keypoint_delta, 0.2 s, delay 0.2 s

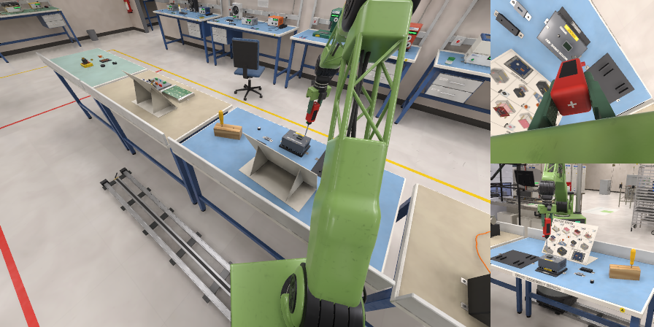R 374 559 903, 0 100 0, 93 0 37, 41. Base. Camera 852, 0 74 68, 100 0 0

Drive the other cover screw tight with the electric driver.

R515525489508501504490501496 B500500500
